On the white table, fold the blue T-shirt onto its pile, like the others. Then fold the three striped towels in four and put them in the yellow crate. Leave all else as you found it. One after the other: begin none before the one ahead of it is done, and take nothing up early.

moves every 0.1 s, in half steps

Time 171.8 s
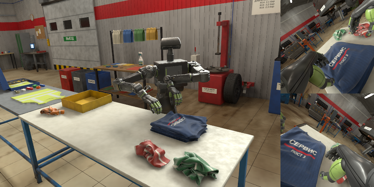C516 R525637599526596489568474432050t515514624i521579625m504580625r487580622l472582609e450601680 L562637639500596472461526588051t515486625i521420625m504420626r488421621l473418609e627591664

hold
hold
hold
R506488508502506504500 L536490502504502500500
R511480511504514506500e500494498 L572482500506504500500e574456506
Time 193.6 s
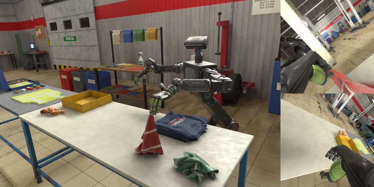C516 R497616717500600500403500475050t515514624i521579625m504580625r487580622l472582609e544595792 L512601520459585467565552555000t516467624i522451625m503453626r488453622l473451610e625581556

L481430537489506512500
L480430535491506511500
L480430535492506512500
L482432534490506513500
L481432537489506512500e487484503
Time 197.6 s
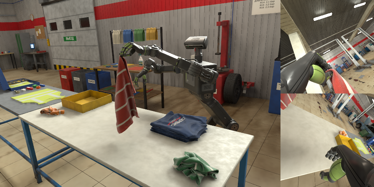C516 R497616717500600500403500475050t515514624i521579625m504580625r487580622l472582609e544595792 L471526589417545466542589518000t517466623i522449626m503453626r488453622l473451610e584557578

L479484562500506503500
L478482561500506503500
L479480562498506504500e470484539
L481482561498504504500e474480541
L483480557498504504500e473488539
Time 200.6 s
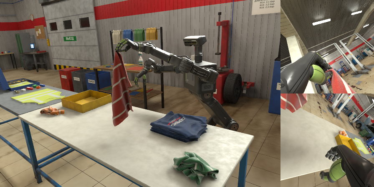C516 R497616717500600500403500475050t515514624i521579625m504580625r487580622l472582609e544595792 L462521611414542471540591514000t517466623i522449626m503453626r488453622l473451610e574553590

hold
hold
hold
hold
hold
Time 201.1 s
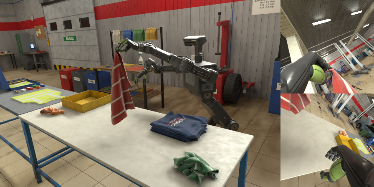C516 R497616717500600500403500475050t515514624i521579625m504580625r487580622l472582609e544595792 L462521611414542471540591514000t517466623i522449626m503453626r488453622l473451610e574553590

hold
hold
hold
hold
hold
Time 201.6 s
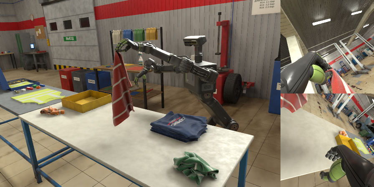C516 R497616717500600500403500475050t515514624i521579625m504580625r487580622l472582609e544595792 L462521611414542471540591514000t517466623i522449626m503453626r488453622l473451610e574553590

hold
hold
hold
hold
hold
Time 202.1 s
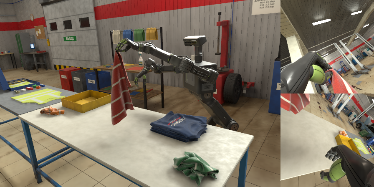C516 R497616717500600500403500475050t515514624i521579625m504580625r487580622l472582609e544595792 L462521611414542471540591514000t517466623i522449626m503453626r488453622l473451610e574553590

hold
hold
hold
hold
hold
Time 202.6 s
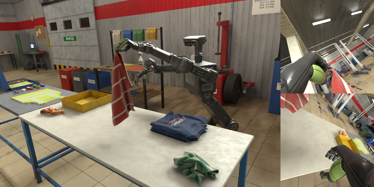C516 R497616717500600500403500475050t515514624i521579625m504580625r487580622l472582609e544595792 L462521611414542471540591514000t517466623i522449626m503453626r488453622l473451610e574553590

hold
hold
hold
hold
hold
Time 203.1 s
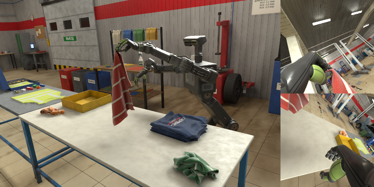C516 R497616717500600500403500475050t515514624i521579625m504580625r487580622l472582609e544595792 L462521611414542471540591514000t517466623i522449626m503453626r488453622l473451610e574553590

hold
hold
hold
hold
hold
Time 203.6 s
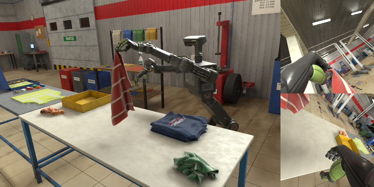C516 R497616717500600500403500475050t515514624i521579625m504580625r487580622l472582609e544595792 L462521611414542471540591514000t517466623i522449626m503453626r488453622l473451610e574553590

hold
hold
hold
B500499501
B500495503
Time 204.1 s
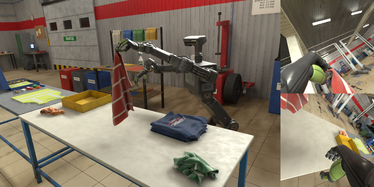C516 R497616717500600500403500475050t515514624i521579625m504580625r487580622l472582609e544595792 L462521611414542471540591514000t517466623i522449626m503453626r488453622l473451610e574553590

B501489507
B501482512
B502476516
B502470519
B503464522
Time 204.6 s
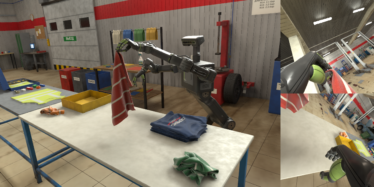C516 R492616721500600500405500470050t515514624i521579625m504580625r487580622l472582609e536595798 L463521612415542467539591516000t517466623i522449626m503453626r488453622l473451610e576553598

B503460526
B504456529
B504451532
B504447534
B505444536
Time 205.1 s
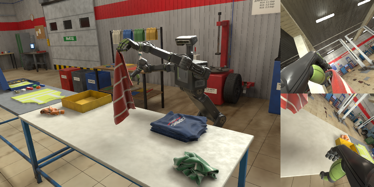C516 R481616729500600500409500459050t515514624i521579625m504580625r487580622l472582609e515595811 L464521618420542458537591520000t516466623i522449626m503453626r488453622l473451610e578553617

B505442538
B506440540
B506438540
B506436541
B506436542
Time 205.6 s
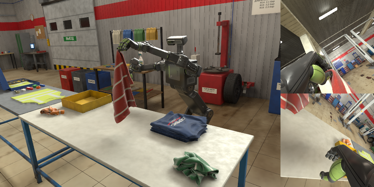C516 R464616738500600500416500446050t515514624i521579625m504580625r487580622l472582609e485595824 L464521625427542446533591526000t516466623i522449626m503453626r488453622l473451610e577553641

B506436542
B506438540
B505440539
B505442538
B505444537
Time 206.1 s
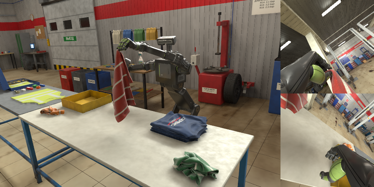C516 R446616744500600500425500433050t515514624i521579625m504580625r487580622l472582609e454595832 L463521633436542435529591530000t516466623i522449626m503453626r488453622l473451610e572553665

B505447534
B504451532
B504455529
B503460526
B503466522
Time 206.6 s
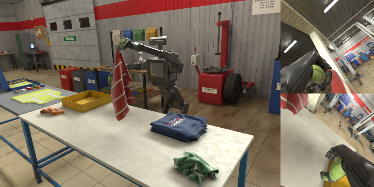C516 R431616746500600500434500425050t515514624i521579625m504580625r487580622l472582609e429595835 L461521638445542428525591534000t516466623i522449626m503453626r488453622l473451610e566553683

B502472519
B501477515
B501482511
B501489507
B500495504
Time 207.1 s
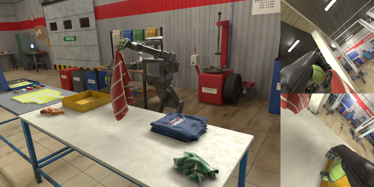C516 R424616747500600500438500422050t515514624i521579625m504580625r487580622l472582609e417595835 L460521641448542425523591535000t516466623i522449626m503453626r488453622l473451610e563553691

hold
hold
hold
hold
hold
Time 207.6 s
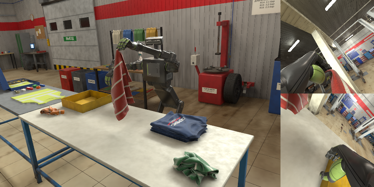C516 R425616747500600500438500422050t515514624i521579625m504580625r487580622l472582609e417595835 L461521640449542425523591535000t516466623i522449626m503453626r488453622l473451610e563553692

hold
hold
hold
hold
hold
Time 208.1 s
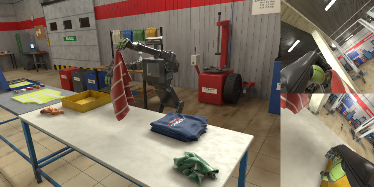C516 R425616747500600500438500422050t515514624i521579625m504580625r487580622l472582609e417595835 L461521641449542425523591535000t516466623i522449626m503453626r488453622l473451610e563553692

E492501
E471505
E448510
E440512
E453510
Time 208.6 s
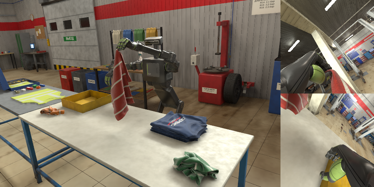C516 R425616747500600500438500422050t515514624i521579625m504580625r487580622l472582609e417595835 L461521641449542425523591535000t516466623i522449626m503453626r488453622l473451610e563553692

hold
hold
hold
hold
hold
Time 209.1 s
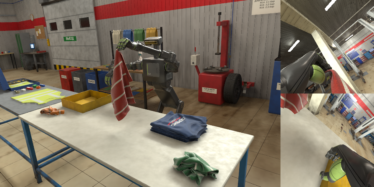C516 R425616747500600500438500422050t515514624i521579625m504580625r487580622l472582609e417595835 L461521641449542425523591535000t516466623i522449626m503453626r488453622l473451610e563553692

hold
hold
hold
hold
hold
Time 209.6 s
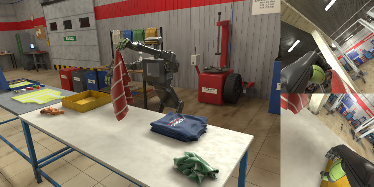C516 R425616747500600500438500422050t515514624i521579625m504580625r487580622l472582609e417595835 L461521641449542425523591535000t516466623i522449626m503453626r488453622l473451610e563553692

hold
hold
hold
hold
hold
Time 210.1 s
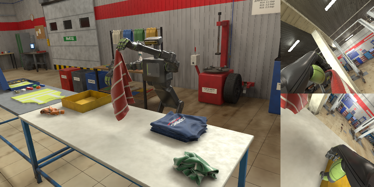C516 R425616747500600500438500422050t515514624i521579625m504580625r487580622l472582609e417595835 L461521641449542425523591535000t516466623i522449626m503453626r488453622l473451610e563553692

hold
hold
hold
hold
hold
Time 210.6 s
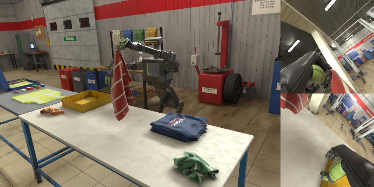C516 R425616747500600500438500422050t515514624i521579625m504580625r487580622l472582609e417595835 L461521641449542425523591535000t516466623i522449626m503453626r488453622l473451610e563553692

hold
hold
hold
hold
hold
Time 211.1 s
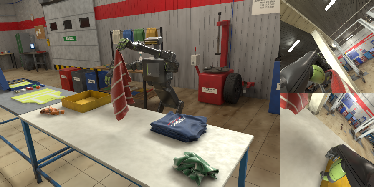C516 R425616747500600500438500422050t515514624i521579625m504580625r487580622l472582609e417595835 L461521641449542425523591535000t516466623i522449626m503453626r488453622l473451610e563553692

hold
R500496500495506497500t500495500i500505500m500504500r500505500l500505500 L496502514498500488500
R497496500488512492500t500485500i500515500m500514500r500515500l500513498 L487506523498500476500
R494494499486514488500 L484506528499500473500
R494494499486516488500m500509500l500507498 L484506531499500473500
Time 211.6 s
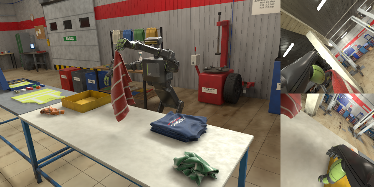C516 R424615746506599491431498427077t515501625i521593625m504593625r487594622l472594607e418595837 L458523645456549425538586534000t516466623i522449626m503453626r488453622l473451610e561550694

R496496498487516490500 L484506528498500471500
R499496498487514490500 L486506527498500471500
R499496498487514490500 L487508526500500472500
R497496500487514490500 L484508528500502472500
R496494498487514490500 L484508528499502473500
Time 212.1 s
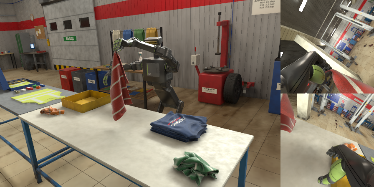C516 R422615745514596478421497438080t515499624i521594625m504594625r487595622l472596607e418597841 L453526653470559425560573533000t516466623i522450626m503453626r488453622l473451610e555545699

R496494498487514490500 L486506527499500473500
R499496498484516490500 L486506527499500473500
R499496498486516488500 L484508525499500473500
R498494497487514490500 L484508525499500473500e463486534
R498496497487514490500 L484508528498500471500
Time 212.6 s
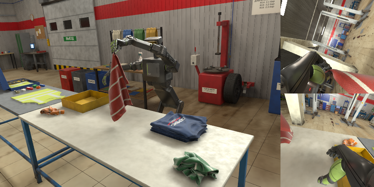C516 R421614744519591463413498450080t515499624i521594625m504594625r487595622l472596607e419598845 L448529660487563424577555532000t517466623i522450626m503453626r488453622l473451610e546541707

R499496498487514490500 L485506530498500471500
R497496500485514491500 L486508527499502473500
R500496497485514494500 L489508522496508475500
R506494495486514496500 L494508515493514478500
R508494494486514498500 L497508512493516478500
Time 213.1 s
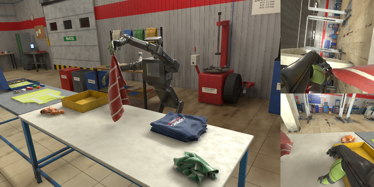C516 R420613742520583449407499463080t515499624i521594625m504594625r487595622l472596607e420599847 L444532666497562421591535524000t517466623i522450626m503454626r488453622l473451610e538540713

R509494493486512498500 L497506512493516478500
R506494495486512498500 L494506515493516478500
R505494496485514497500 L494508518491518476500
R505494496485514497500 L494508518491518476500
R508494494486512498500 L496508514493516478500
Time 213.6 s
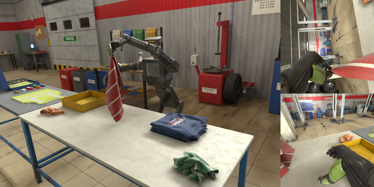C516 R421612740514575435403497475080t515499624i521594625m504594625r487595622l472596607e420602848 L441535670497556417599515506000t517466623i522449626m504454625r488453622l473451610e536541715

R508494494486512498500 L497508512493516478500
R508496494485514497500 L497508515493518478500
R508496494485514497500 L495508517493518478500
R506494495486512498500 L495508517493516478500
R506496495486512498500 L496506514491516476500
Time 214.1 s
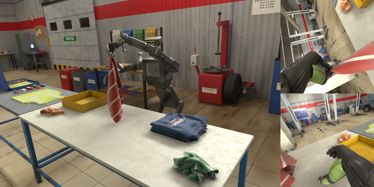C516 R422610738507565424401496488080t515499624i521594625m504594625r487595622l472596607e421605847 L439537673495551414599493490000t517466623i522449626m504454625r488453622l473451610e533542717

R508496494486514498500 L496506514491516476500
R508496494486514498500 L497506515493516478500
R507494492485512497500 L497508515493518478500
R507494492485512497500 L497508515493516478500
R508494494486514498500e500512484 L497508515491516476500
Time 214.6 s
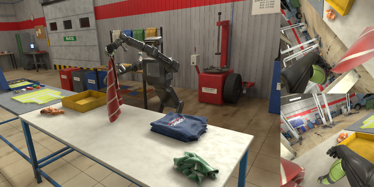C516 R422609736498554416400498501080t515499624i521594625m504594625r487595622l472596607e422610843 L437540677492546411592470476000t518465623i522449626m504455625r488453622l473451610e528543722

R508496494486514498500 L497506515491516476500
R508494494486512498500 L497504515494516479500
L500504510496510488500
R504496499497502500500
L507498499499500498500
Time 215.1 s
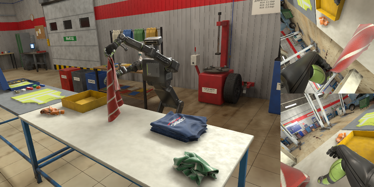C516 R423609735493547412400500508080t515499624i521594625m504594625r487595622l472596607e422613839 L435541679489543410585458469000t518465623i522449626m504455625r488453622l473451610e524543728

hold
hold
hold
hold
R501498502 L507498499
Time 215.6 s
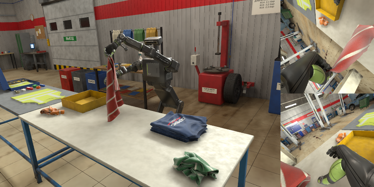C516 R423609735493547412400500508080t515499624i521594625m504594625r487595622l472596607e422613839 L435541679489543410585457469000t518465623i522449626m504455625r488453622l473451610e523543729

L509498498
hold
R504498502
hold
hold
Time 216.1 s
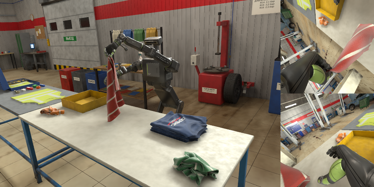C516 R423609735493547412400500508080t515499624i521594625m504594625r487595622l472596607e422613840 L435541679489543410585458469000t518465623i522449626m504455625r488453622l473451610e523543728

hold
hold
hold
hold
hold
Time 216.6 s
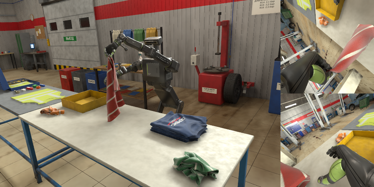C516 R423609735493547412400500508080t515499624i521594625m504594625r487595622l472596607e422613840 L435541679489543410585458469000t518465623i522449626m504455625r488453622l473451610e523543728

hold
hold
hold
hold
R501498502t500501500i500498500m500499500l500501500 L504498505
